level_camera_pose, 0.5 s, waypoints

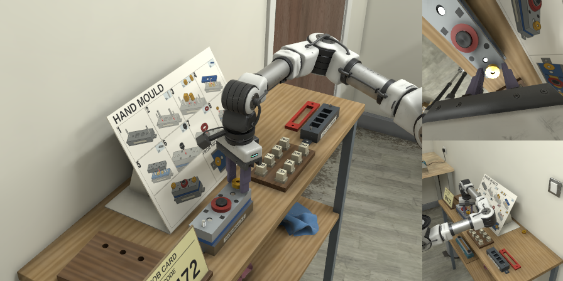R 57 814 1067, 0 100 0, -56 0 83, 39. Camera 894, 0 55 84, 100 1 0
R514704517500600500444500583039

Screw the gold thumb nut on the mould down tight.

R514704517500600500401500488039
